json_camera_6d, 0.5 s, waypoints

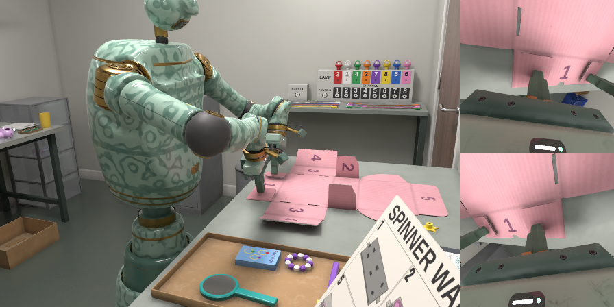R 91 103 1166, 15 81 57, -33 59 -74, 0. L 149 58 1313, -7 100 -5, -34 -7 -94, 0. Base. Camera 451, -4 -96 -28
{"right": {"position": [0.091, 0.103, 1.166], "rotation": [0.933, 0.075, -0.352, -0.327, 0.588, -0.740], "gripper": 0.000}, "left": {"position": [0.149, 0.058, 1.313], "rotation": [0.938, 0.052, -0.343, -0.339, -0.067, -0.938], "gripper": 0.000}, "base": [0.000, 0.000, 0.000]}

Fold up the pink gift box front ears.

{"right": {"position": [0.080, 0.067, 1.129], "rotation": [0.932, 0.074, -0.354, -0.342, 0.496, -0.798], "gripper": 0.000}, "left": {"position": [0.156, 0.007, 1.325], "rotation": [0.938, 0.049, -0.344, -0.346, 0.041, -0.937], "gripper": 0.000}, "base": [0.000, 0.000, 0.000]}
